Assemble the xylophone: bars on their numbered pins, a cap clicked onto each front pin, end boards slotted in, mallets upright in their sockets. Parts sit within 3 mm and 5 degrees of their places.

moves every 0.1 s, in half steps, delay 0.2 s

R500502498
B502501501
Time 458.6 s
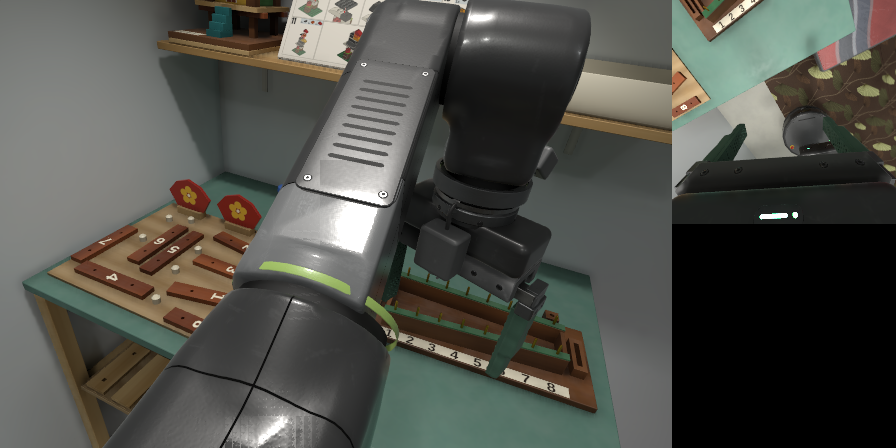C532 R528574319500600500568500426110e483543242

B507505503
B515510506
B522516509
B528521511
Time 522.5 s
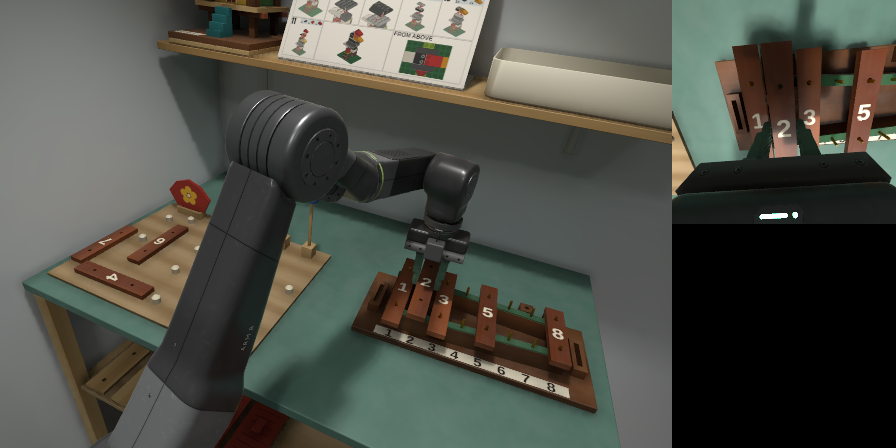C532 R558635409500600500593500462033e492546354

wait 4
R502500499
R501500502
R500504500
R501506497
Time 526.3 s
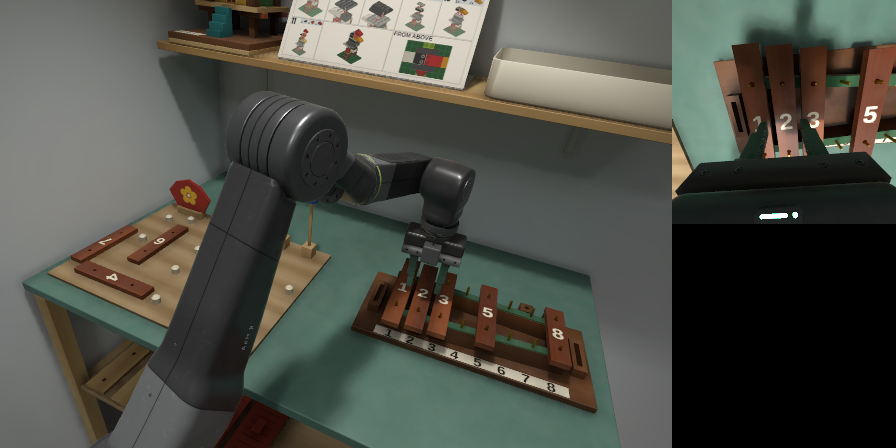C532 R555635410501600500592500461046e490544353

R401500506500526500500
R393506508500530500500
R392510506501532502500
R392510506501534502500
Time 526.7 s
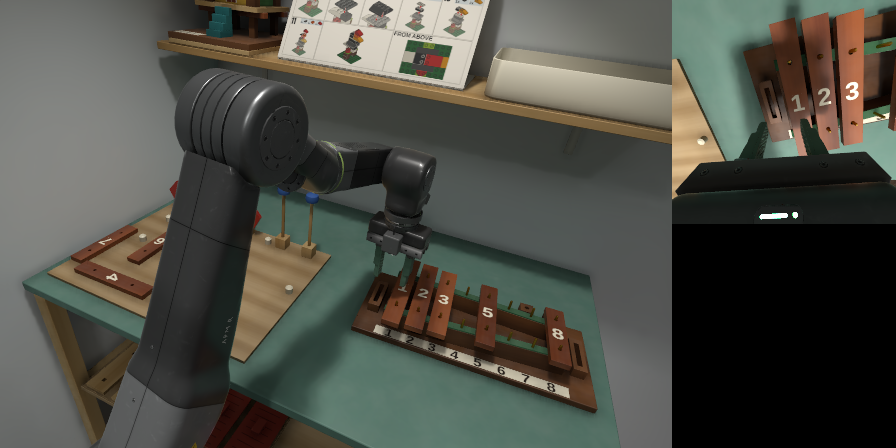C532 R533634412500600500583500444046e478538348

R393510508500534500500
R393512508500532500500
R393512508501532502500
R393510508501532502500
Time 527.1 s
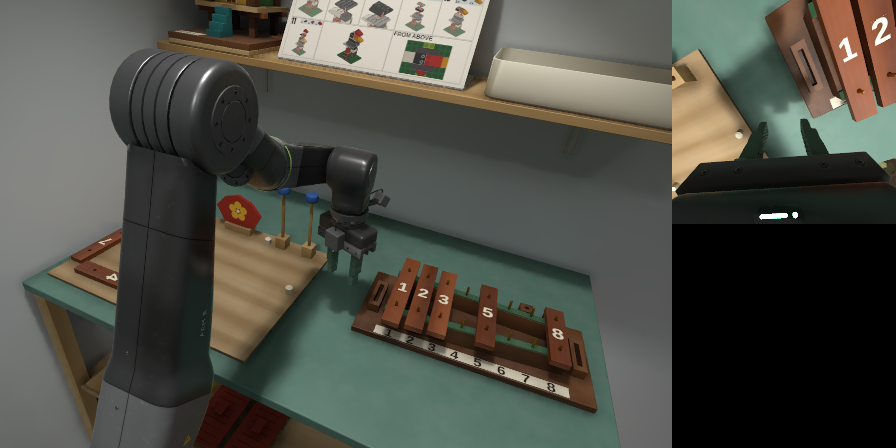C532 R509636414501600500566499425046e467535343

R395510507501532502500
R395510507499532503500
R394512510499534503500
R393512508501534502500
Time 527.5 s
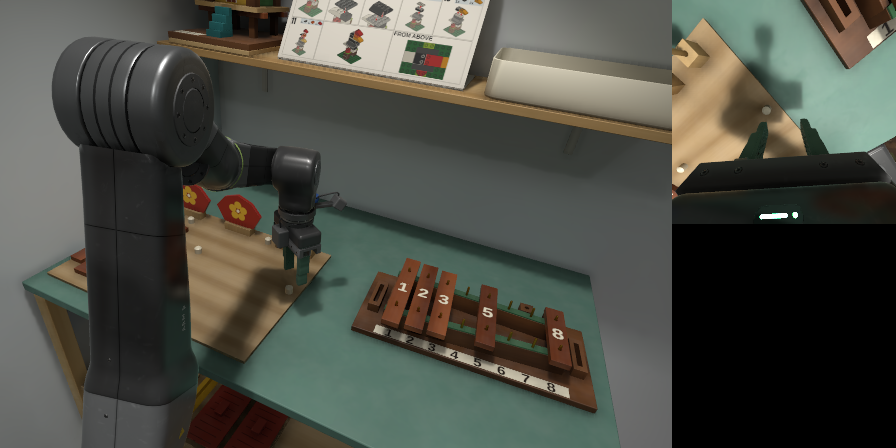C532 R485638416501600500546500411046e459533340

R393510508501532502500
R393510508501532502500
R394512510501534502500
R394512510501534502500
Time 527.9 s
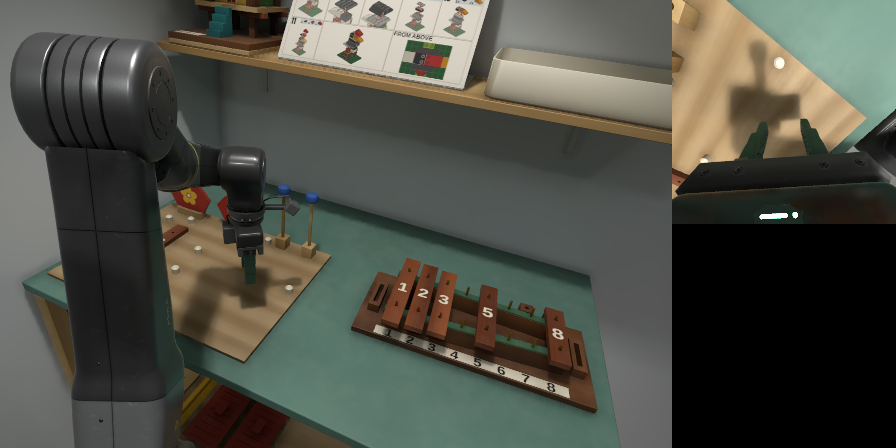C532 R461640418501600500522500402046e452532339

R393512508501532502500
R393510508501532502500
R394510510501532502500
R394512510501532502500
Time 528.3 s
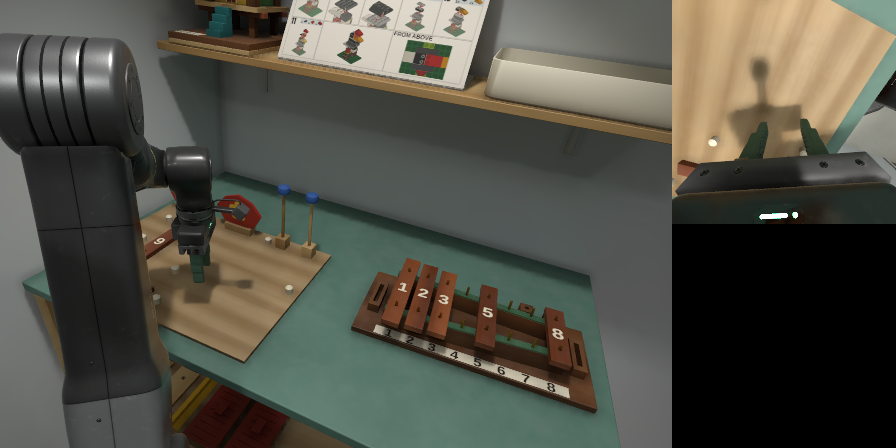C532 R437642420501600500497500400046e444533341

R393512508499532503500
R396510509498532501500
R400510509500530500500
R413510507501524502500
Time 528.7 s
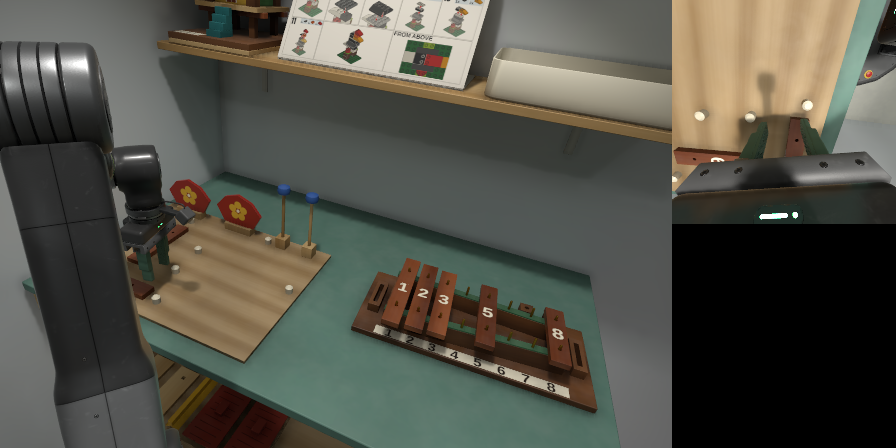C532 R413645422501600500473500404046e435536345

R432512505501516502500
R455516503501510502500
R477518502
R491512500
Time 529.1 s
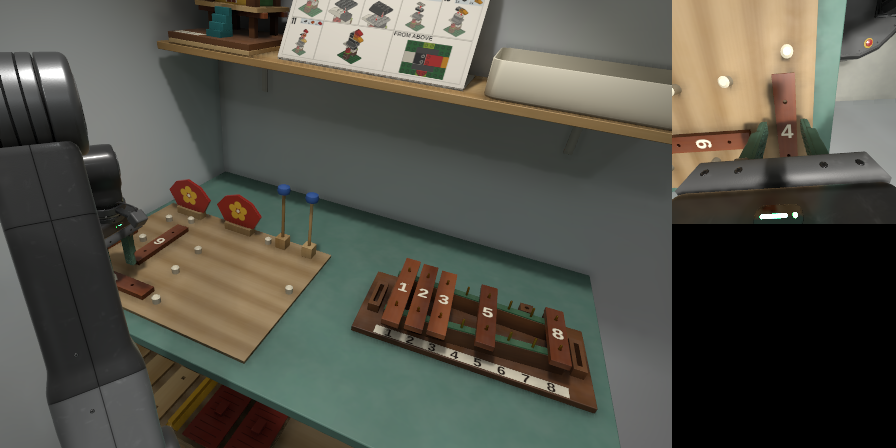C532 R397647423500600500460500408046e427539349

hold
hold
hold
hold
R504514500
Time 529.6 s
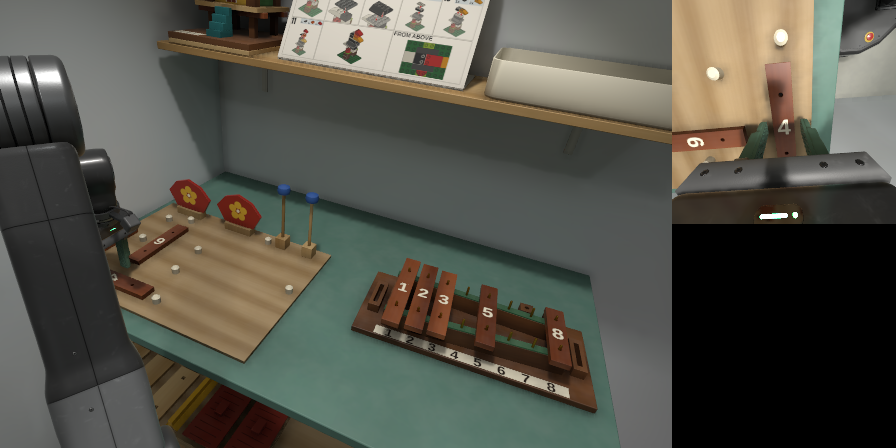C532 R396649423500600500460500409046e427540349

R504526500
R503526501
R502518499
R502510499
hold
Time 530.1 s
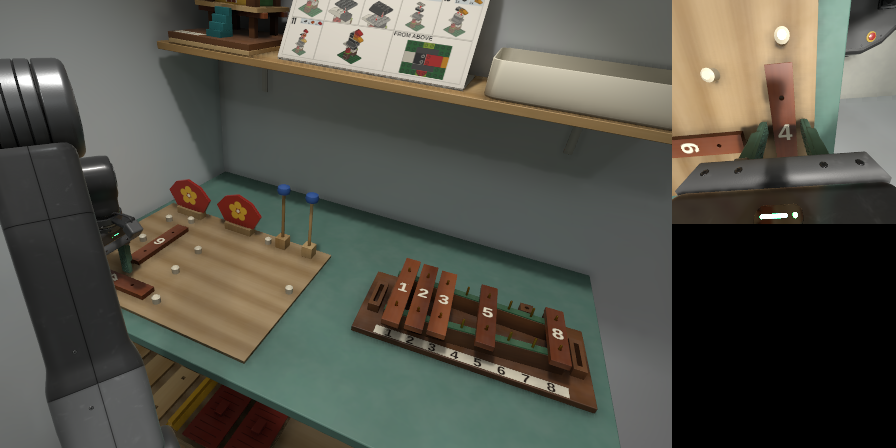C532 R396653423500600500460500409046e425541352

hold
R501502497500500500460
R501502497500500500460
R502500499500500500460
R502500499
R502500499500500500464
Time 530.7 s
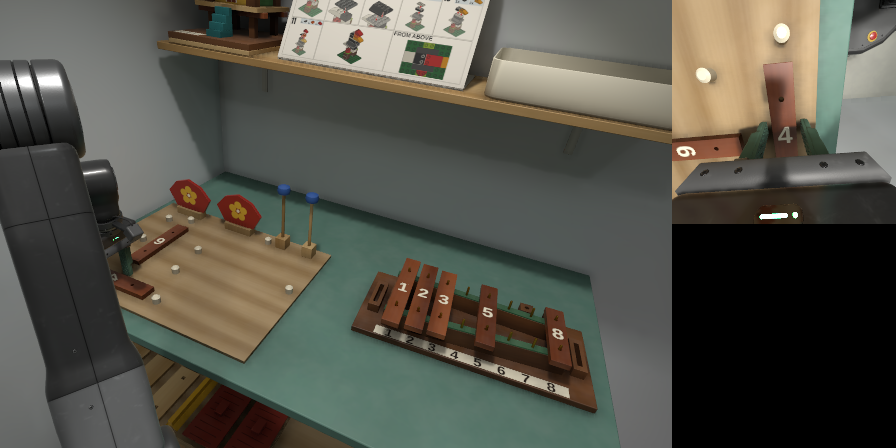C532 R396654423500600500460500409036e425541352

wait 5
R502486499
R505470497
R524458495500496500500
R548454493500490500500
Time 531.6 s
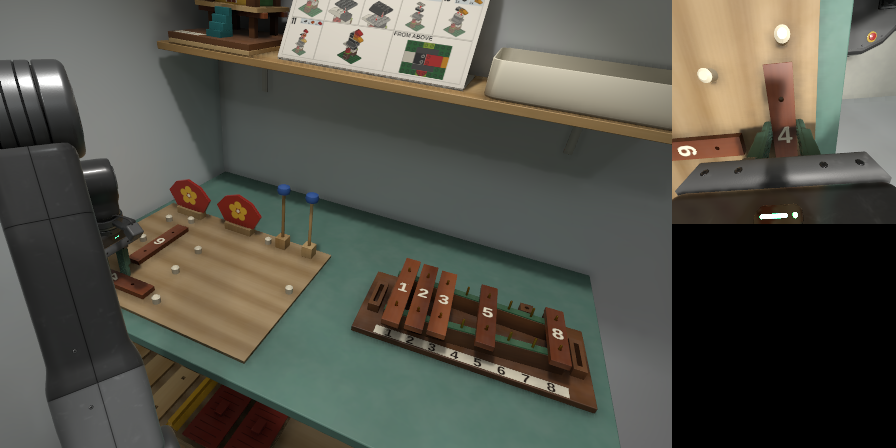C532 R397652424500600500460500409033e426540350

R577464491500484500500
R599476489500480500500
R609486487500474500500
R610490486500472500500
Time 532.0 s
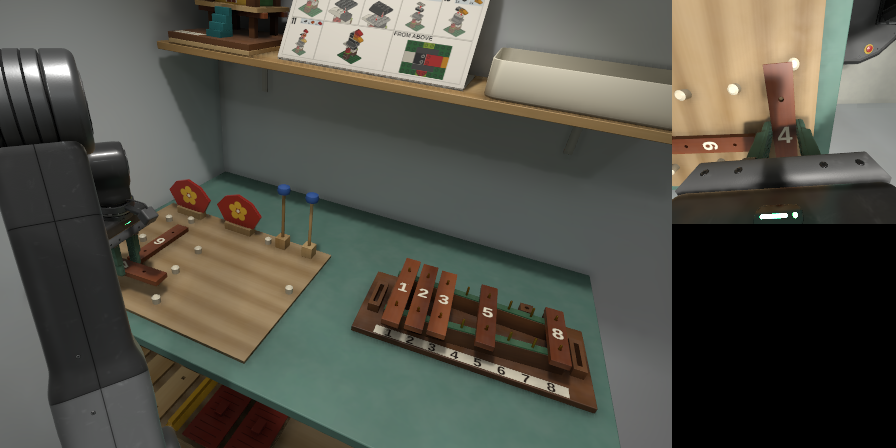C532 R409643422500600500468500405033e435536344

R610490486500472500500
R611490488501470497500
R611492488501470497500
R609492487499472498500
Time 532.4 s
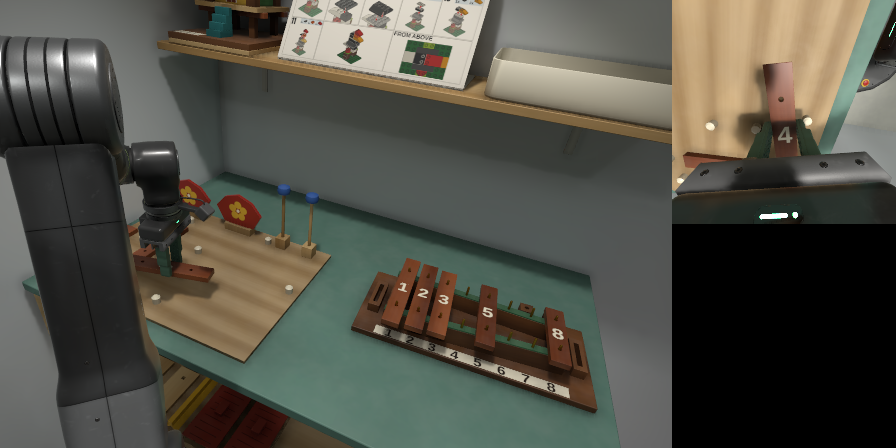C532 R434640419499600500489500401033e445533339

R609490487500472500500
R611490488500470500500
R611492488499470498500
R611492488501472497500
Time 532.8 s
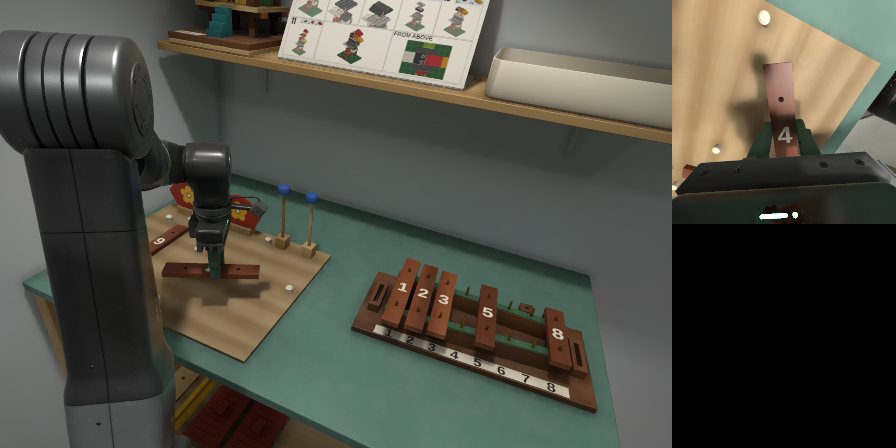C532 R458638417499600500511500401033e452532337

R611492488501472497500
R611490488499472498500
R609490489500470500500
R609492487500470500500
